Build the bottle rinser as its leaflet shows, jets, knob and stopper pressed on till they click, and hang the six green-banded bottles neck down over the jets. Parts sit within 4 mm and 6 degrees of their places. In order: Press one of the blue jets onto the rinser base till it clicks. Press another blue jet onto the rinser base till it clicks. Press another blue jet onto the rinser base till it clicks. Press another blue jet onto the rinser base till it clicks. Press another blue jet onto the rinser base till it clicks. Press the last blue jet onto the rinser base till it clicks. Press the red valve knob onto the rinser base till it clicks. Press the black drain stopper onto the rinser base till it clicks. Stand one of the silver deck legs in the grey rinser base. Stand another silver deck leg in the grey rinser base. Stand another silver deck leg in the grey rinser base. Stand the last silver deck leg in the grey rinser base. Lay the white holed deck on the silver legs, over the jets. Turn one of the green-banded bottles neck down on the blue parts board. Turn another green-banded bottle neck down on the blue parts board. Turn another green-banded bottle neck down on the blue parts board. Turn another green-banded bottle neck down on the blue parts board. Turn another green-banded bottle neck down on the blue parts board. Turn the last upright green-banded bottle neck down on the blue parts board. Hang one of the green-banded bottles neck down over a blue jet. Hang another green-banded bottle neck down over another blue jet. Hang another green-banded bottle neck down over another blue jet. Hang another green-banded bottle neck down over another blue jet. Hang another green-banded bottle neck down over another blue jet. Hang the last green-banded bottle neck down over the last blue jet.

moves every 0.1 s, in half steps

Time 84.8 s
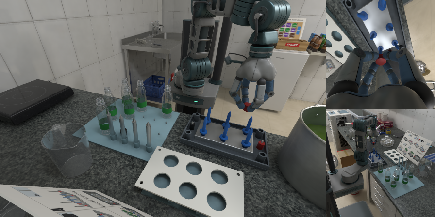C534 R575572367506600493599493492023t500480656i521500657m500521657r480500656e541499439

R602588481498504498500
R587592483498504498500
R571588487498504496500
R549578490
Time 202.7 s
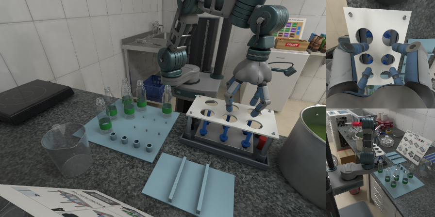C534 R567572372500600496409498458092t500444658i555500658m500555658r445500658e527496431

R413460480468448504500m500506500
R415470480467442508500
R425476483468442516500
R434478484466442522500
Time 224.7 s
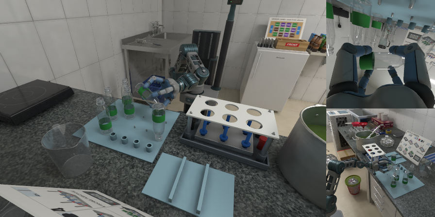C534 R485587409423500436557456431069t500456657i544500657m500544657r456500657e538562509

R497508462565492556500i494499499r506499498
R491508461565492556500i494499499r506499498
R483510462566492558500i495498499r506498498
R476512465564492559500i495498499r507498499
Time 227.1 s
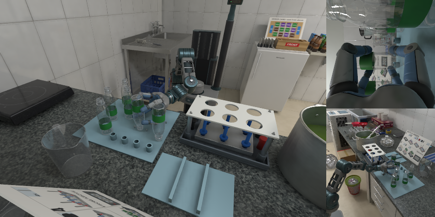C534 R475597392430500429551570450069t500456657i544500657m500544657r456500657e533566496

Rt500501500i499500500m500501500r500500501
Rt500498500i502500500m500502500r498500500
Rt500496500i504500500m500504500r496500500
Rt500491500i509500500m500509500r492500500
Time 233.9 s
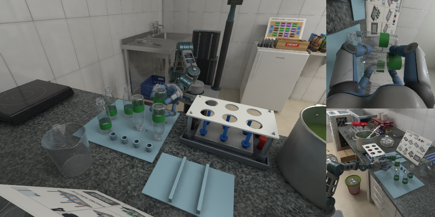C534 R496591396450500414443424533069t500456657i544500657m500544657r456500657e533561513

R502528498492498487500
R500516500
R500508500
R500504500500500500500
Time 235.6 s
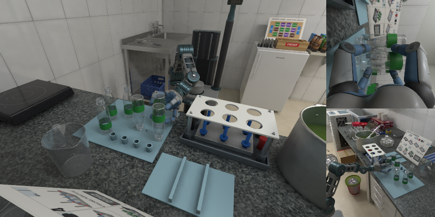C534 R496598396451500413439429535083t500449657i551500657m500551657r449500657e533564511

hold
R502500502t500495500i505500500m500505500r494500500
R507500511t500495500i505500500m500505500r494500500
R515500526i505500500m500505500
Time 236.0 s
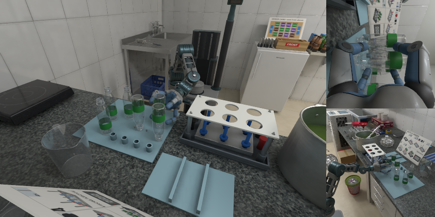C534 R497598397451500413439429535095t500443657i556500657m500556657r443500657e533563512

R526498547
R524498566500504500500r499500500
R486500570500524500500
R444500567500544500500
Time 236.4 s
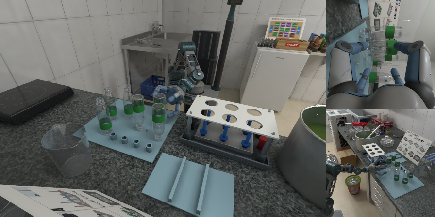C534 R497598411442501419442429541098t500442657i558500657m500558657r442500657e536561518

R420502556500554500500
R415500549498556500500
R424502538498548500500e507536457
R439502530500536500500
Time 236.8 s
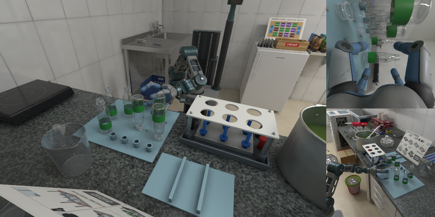C534 R481598421418500443460429558098t500442657i558500657m500558657r442500657e539566511

R455502526500522500500
R473504513500510500500
R485502508
R492502503500502500500
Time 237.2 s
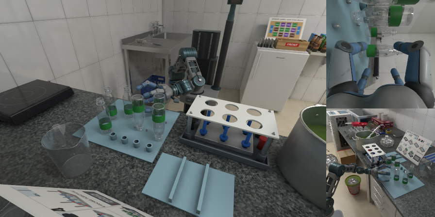C534 R475599424414500449464429561098t500442657i558500657m500558657r442500657e538568509

hold
hold
hold
R489498495
R474498489
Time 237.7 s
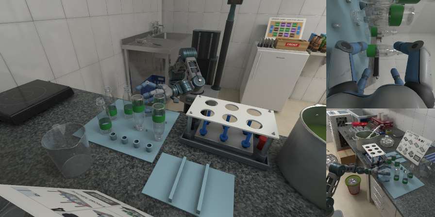C534 R475599423414500449464429561098t500442657i558500657m500558657r442500657e537568509

R459500481
R453498476
R452498472
R454500473t500505500i495500500m500495500r505500500
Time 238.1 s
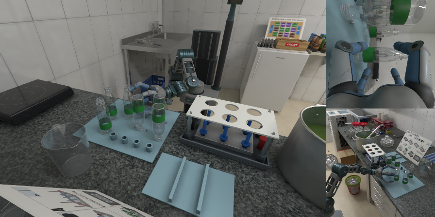C534 R465598419414500450464429561098t500442657i558500657m500558657r442500657e533569505

R463500478t500504500
R476500487t500505500
R489500493t500512500i488500500m500488500r512500500
Ri488500500m500488500r512500500
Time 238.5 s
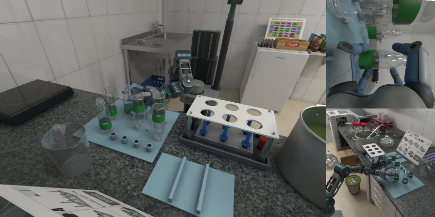C534 R460599415414500449464429561085t500449657i552500657m500553657r448500658e530570503

Rt500512500i488500500m500488500r512500500
Rt500503500i497500500m500497500r503500500
Ri498500499m500497499r504500499
Rt500504499i493500498m500493498r509500498
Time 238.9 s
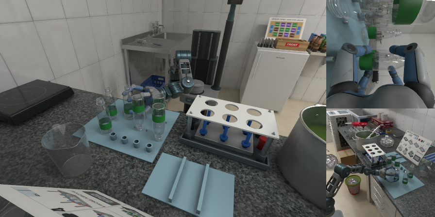C534 R460599415414500449464429561071t500456657i545500658m500545658r454500658e530570503

Ri493500498
R500496500t500507498i491500498m500491498r511500497
R500484500r510500498
R502470502502500502500m500493499
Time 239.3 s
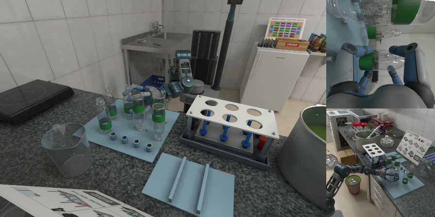C534 R460597415414500449464429561067t500457657i543500657m500542657r456500657e530570504

R515460510515498510500
R531458520531494520500
R546466527548490532500
R550478530563488541500
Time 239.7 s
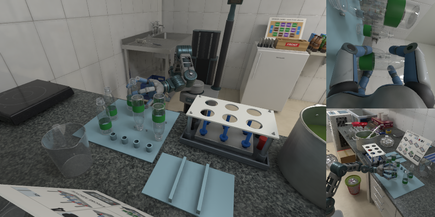C534 R465589419416499446473414543067t500457657i543500657m500542657r457500657e531563510

R554486526570486546500
R553488520569486550500
R552492510569486554500
R551494502567486556500
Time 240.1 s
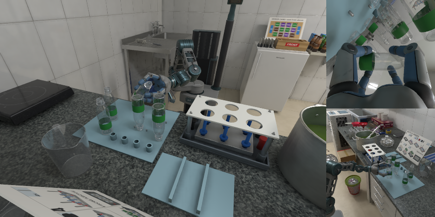C534 R477587423422500437506400493067t500457657i543500657m500542657r457500657e534557519

R548494498565486556500
R548496494564486559500
R545498492562486561500i492499498r509499498
R545498490562486561500i492499498r509499498e506496513
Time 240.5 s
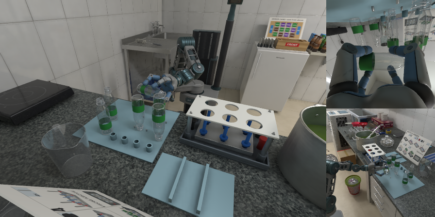C534 R487586422429499429547425454067t500457657i543500657m500542657r457500657e535554522

R545498488560486563500i492499498r509499498
R545498488556486564500i492498499r509498498
R547502486554486566500i492498499r509498498
R547500486555486568500i492498498r509498498
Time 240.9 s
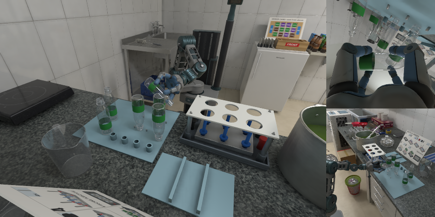C534 R497586419437500422576478439067t500457657i543500657m500542657r457500657e537553524

R548502484553486568500t500506499i492498498r509498498
R550504484549486569500i492498498r509498498
R550508484545486567500i492498498r509498498
R547512486540488562500i492498498r509498498
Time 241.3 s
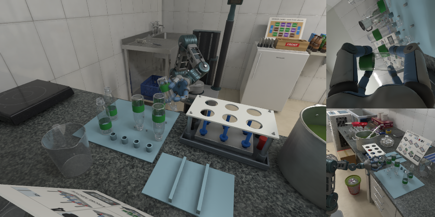C534 R507587415445500416577538449067t500457657i543500657m500542657r457500657e539552523

R531524490532490550500i492498498r509498498
R515534494523492541500i492498499r509498498
R502536500515494526500i492498499r509498498
R500526500508496513500i492498499r509498498
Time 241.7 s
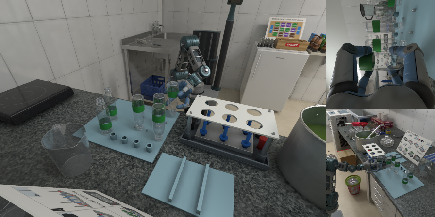C534 R512593414450500413563569464067t500457657i543500657m500542657r457500657e541552520

R498514500503500506500i492498498r509498498
R500508500i492498498r509498498
R502504500i492498498r509498498
Ri492498498r509498498
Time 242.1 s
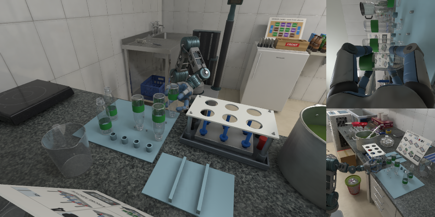C534 R512595414450500413561571465067t500457657i543500657m500542657r457500657e541553518

Rt500507499i492498498m500494499r509498498
Ri492498498r509498498
Ri492498498r509498498
Ri492498498r509498498
Rt500506498i492498498r509498498
R500502500i492498498r509498498
R500508500i492498498r509498498
R500512500t500506499i492498498r509498498
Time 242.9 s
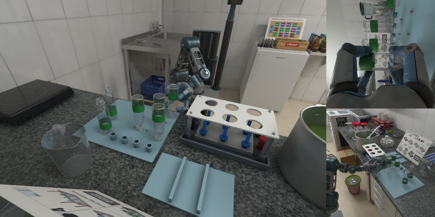C534 R512596414450500413562570465067t500457657i543500657m500543657r457500657e542554517

R500512500i492497498r509497498
R500508500t500503499i496499499m500497499r504499499
Rt500500499i501500500m500501500r501500500
Rt500498500i502500500m500503500r498500500
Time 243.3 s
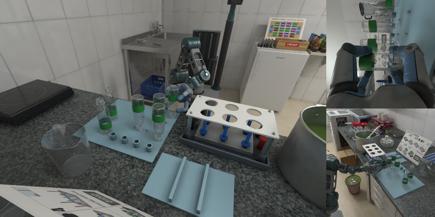C534 R512597414450499413561570464068t500456657i543500657m500543657r456500657e542554516

Rt500496500i504500500m500505500r496500500
Rt500491500i510500500m500510500r491500500
Rt500490500i510500500m500509500r490500500
Rt500494501i507500500r494500500
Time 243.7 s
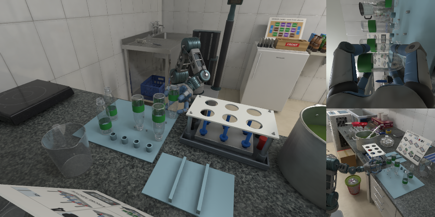C534 R512598414450500413561571465084t500448657i551500657m500551657r449500657e542554516

Rr498500500
R503500508t500496500i505500500m500506500r495500500
R511500521t500496500i505500500
R521498540r496500500
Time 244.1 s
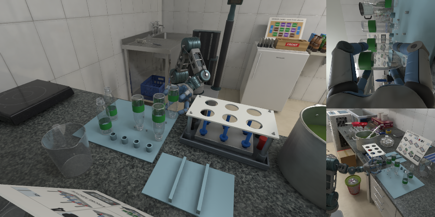C534 R513598416451500413562571465095t500443657i556500657m500556657r443500657e543554517

R529498557e507496539
R509498571500504500500e500498548
R466500581500512500500e488498552
R425502576500520500500e480500549
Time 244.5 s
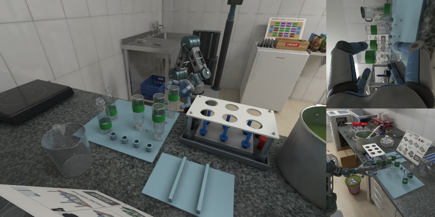C534 R514598430448500415560571463098t500442657i558500657m500558657r442500657e542553526

R399500563500526500500e476502533
R385500534500530500500
R381502501500532500500
R382502472500532500500
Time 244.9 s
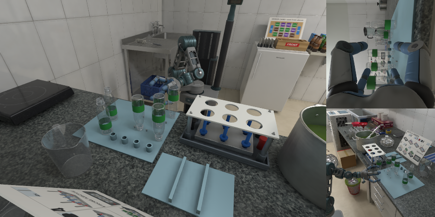C534 R490598438432500427552571452098t500442658i558500657m500558657r442500657e537554528

R387502453500532500500
R394502444500530500500
R404502443500526500500
R417502450500520500500
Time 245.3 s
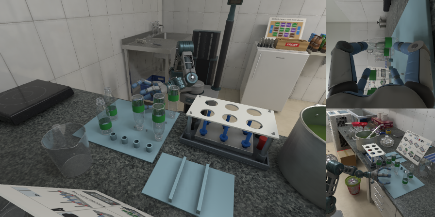C534 R468598428418500443540571442098t500442658i558500657m500558657r442500657e533560512

R432500456500514500500
R450500468500508500500
R467500478
R482500488
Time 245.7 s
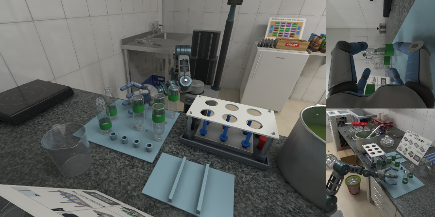C534 R456599421414500449536571439098t500442658i558500657m500558657r442500657e529563504

R491500493500500500500
hold
hold
hold
hold
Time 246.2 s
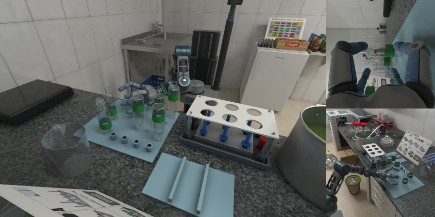C534 R455599420414500449536571439098t500442658i558500657m500558657r442500657e528564503

R489500493
R476500485
R463500476
R456500471e476520485
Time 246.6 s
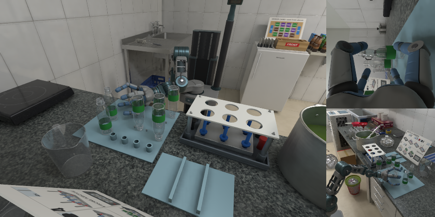C534 R450599418414500450536571439098t500442658i558500657m500558657r442500657e526565501

R454500469
R454500473t500505500i495500500m500495500r504500500
R465500480t500503500r505500500
R476500487t500504500
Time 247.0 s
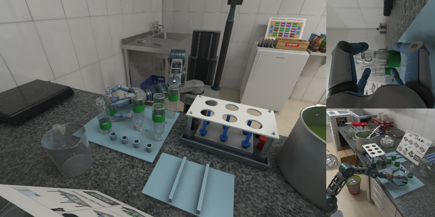C534 R441599412414500450536571439092t500445658i555500657m500555657r444500657e521569498

R489498493t500512500i488500500m500488500r512500500
Ri488500500m500488500r512500500
R500500500t500512500i488500500m500488500r512500500
Rt500501500i499500500m500499500r501500500
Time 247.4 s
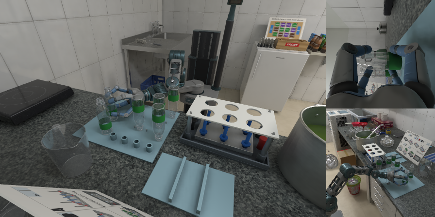C534 R440599411414500449536571439071t500456658i545500658m500546658r455500658e521569498

Rt500502499i495500499m500495499r504500499
R498498500t500505498i492500498m500491498r508500498
R500484500
R500470500498500498500m500492498
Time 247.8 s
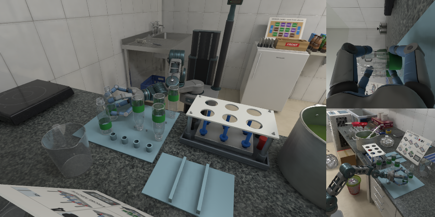C534 R440597411414500449536571439069t500457657i544500657m500544657r456500657e521569498

R502460500483500490500t500504499
R500460500467500480500
R498464500448500470500
R494470503433500462500
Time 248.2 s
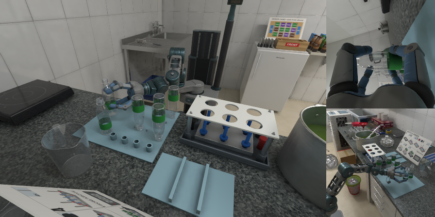C534 R439589411414500450545544422068t500457657i544500657m500544657r456500657e521566501

R488480503426500457500
R483486506426500455500
R479492507426500457500
R479496509428500458500e485510512
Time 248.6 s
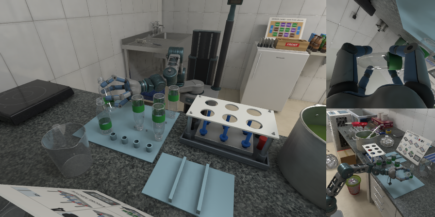C534 R436586412414500450549482415068t500457657i544500657m500544657r456500657e519566503

R481498506431500460500
R483498506433498460500
R482500504430498458500
R481500506428500456500
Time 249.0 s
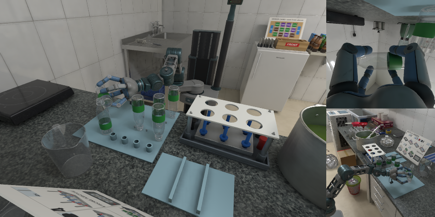C534 R432586414414500449537430438068t500457657i544500657m500544657r456500657e517567505

R479502507426500457500
R479502507426500455500
R479502509424500455500
R481504508424500455500e487514510
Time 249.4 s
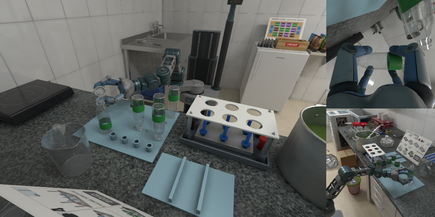C534 R427587415414500449508401486068t500457657i544500657m500544657r456500657e514569506

R483510506424500455500
R483514506426500455500
R490518501430500458500
R496522502435500464500
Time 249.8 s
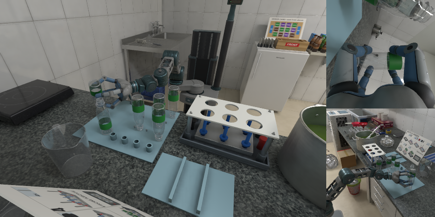C534 R425590416414501449477410537068t500457657i544500657m500544657r456500657e512572507

R498522502446500470500
R500522500459500475500
R500518500474500483500
R500516500485500492500
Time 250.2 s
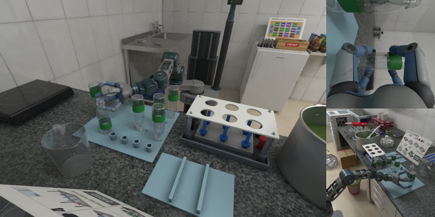C534 R424594416414500449465428560068t500457657i544500657m500544657r456500657e511574506

R500512500
R502508498
R502502500500500500500
hold
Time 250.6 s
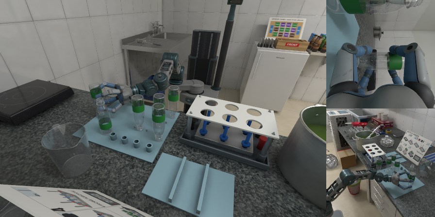C534 R425596416414500449464429561068t500457657i544500657m500544657r456500657e511575506

hold
hold
R500506500
R500514500
R500516500
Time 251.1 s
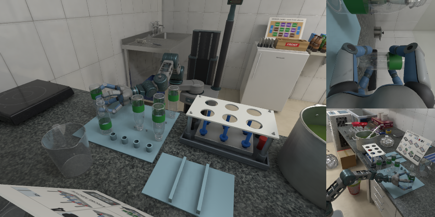C534 R425597416414500449464429561068t500457657i544500657m500544657r456500657e511576506

R500512500t500502500i494500499m501495499r505500499
Rt500501500i498500500m500498500r502500500
Rt500499500i501500500m500501500r498500500
Rt500496500i504500500m500503500r496500500
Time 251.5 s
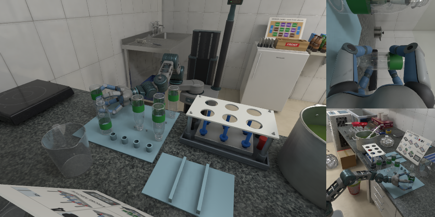C534 R425598416414500449464429561070t500456657i545500658m500545657r456500657e511576505

Rt500494500i505500500m500505500r494500500
Rt500490500i509500500m500509500r491500500
Rt500493500i506500500m500507500r493500500
hold
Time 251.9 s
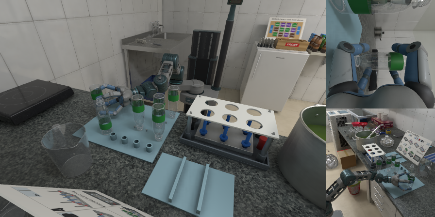C534 R425598416414500449464429561088t500447657i553500657m500553657r447500657e511576505

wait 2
R502500502t500495500i505500500m500505500r495500500
R511500507
R524500515
R541500525
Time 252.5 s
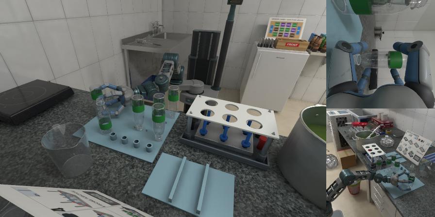C534 R427599417414500449464429561096t500442657i557500657m500557657r443500657e513575507

R558498529500496500500e528482533
R571500507500474500500i501500500r499500500e519470558
R576500481500450498500e500464579
R562500460500436498500
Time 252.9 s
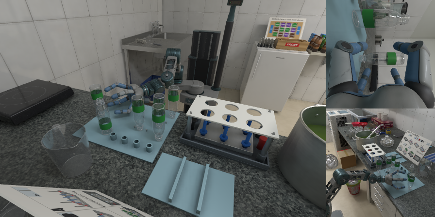C534 R441599418424500435454429553097t500442657i558500657m500558657r442500657e516570518

R544500450500436500500
R517502445500444500500
R498498450500454500500
R489498463500466500500
